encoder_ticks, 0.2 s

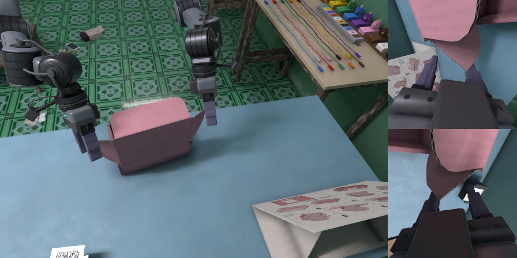R joints 36 10 -17 79 -55 -76 -41, 666 -164 195, 50 -1 -87, 81 36 47, 57. L joints 30 5 -11 84 -31 -81 -69, 666 175 196, 50 1 -86, -81 34 -47, 57. Torso joints 495. Base. Camera 1069 -79 748, -54 27 -79, 38 92 6
2458,2164,1855,2947,1427,1179,1581,57,2385,2107,1924,3003,1700,1124,1265,57,495,0,0,2048

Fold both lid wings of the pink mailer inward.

2421,2146,1868,2998,1408,1150,1604,57,2348,2099,1919,3059,1697,1103,1281,57,495,0,0,2048
